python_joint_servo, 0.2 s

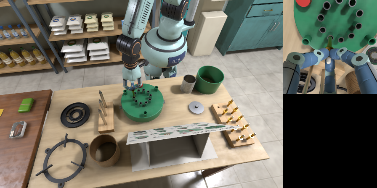R joints 62 31 114 7 33 -45, 206 -400 179, 0 0 -100, 92 -39 0, 3, tips 0 -10 145, 6 3 145, -10 6 146. Torso joints 317. Base. Camera 654 -610 766, -52 30 -80, 52 86 -1
arm.servo_j([1.085, 0.536, 1.995, 0.129, 0.581, -0.793])
arm.gripper.move(0.003)
arm.move_thumb(0.000, -0.010, 0.145)
arm.move_index(0.006, 0.003, 0.145)
arm.move_middle(-0.010, 0.006, 0.146)
torso.move(0.317)
base.move(0.000, 0.000, 0.000)

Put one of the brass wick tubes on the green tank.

arm.servo_j([1.079, 0.535, 1.998, 0.114, 0.575, -0.773])
arm.gripper.move(0.001)
arm.move_thumb(0.000, 0.003, 0.138)
arm.move_index(-0.010, -0.006, 0.134)
arm.move_middle(0.009, -0.005, 0.133)
